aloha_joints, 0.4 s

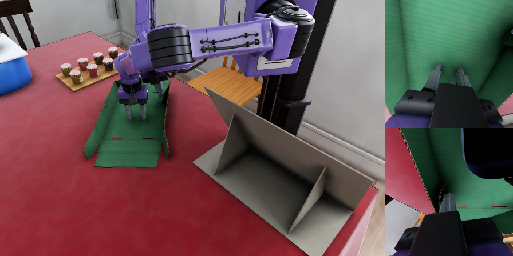R joints 109 17 46 109 -53 -64 12, 370 -74 42, -18 -6 -98, 97 -16 -16, 0. L joints 94 14 58 89 -66 -70 -7, 470 23 15, 0 0 -100, -99 16 0, 40. Torso joints 740. Base. Camera 409 842 649, -13 -74 -66, -98 18 0
[1.637, 0.238, 1.014, 1.554, -1.152, -1.214, -0.124, 0.43, 1.903, 0.299, 0.810, 1.909, -0.926, -1.123, 0.202, 0.00, 0.740, 0.000, 0.000, 0.000]

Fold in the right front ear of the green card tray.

[1.629, 0.236, 1.012, 1.547, -1.157, -1.208, -0.128, 0.43, 1.956, 0.340, 0.853, 1.890, -0.827, -1.221, 0.162, 0.00, 0.739, 0.000, 0.000, 0.000]
